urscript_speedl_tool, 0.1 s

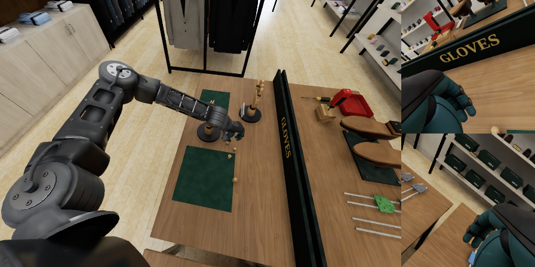R 484 398 -280, 0 100 1, 100 0 -6, 56, tips 15 11 124, 24 82 125, 6 82 125, -10 41 66. L 168 644 400, 1 100 0, -94 1 -34, 27, tips 15 -26 124, 24 -68 125, 7 -68 125, -10 -40 66. Base. Head 53 56. Camera 1521, 0 83 56, 100 0 0

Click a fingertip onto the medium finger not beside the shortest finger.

speedl(in_tool([0.000, 0.000, 0.000, 0.00, 0.00, 0.00]), a=5) # right
rq_move(107) # right
set_thumb([0.000, 0.000, 0.000]) # right
set_index([0.000, 0.000, 0.000]) # right
set_middle([0.000, 0.000, 0.000]) # right
set_ring([0.000, 0.000, 0.000]) # right
speedl(in_tool([-0.001, -0.083, 0.147, -0.03, 0.00, -0.46]), a=5) # left
rq_move(183) # left
set_thumb([0.000, 0.000, 0.000]) # left
set_index([0.000, 0.000, 0.000]) # left
set_middle([0.000, 0.000, 0.000]) # left
set_ring([0.000, 0.000, 0.000]) # left
set_base([0.000, 0.000, 0.00])
set_head([0.00, 0.00])
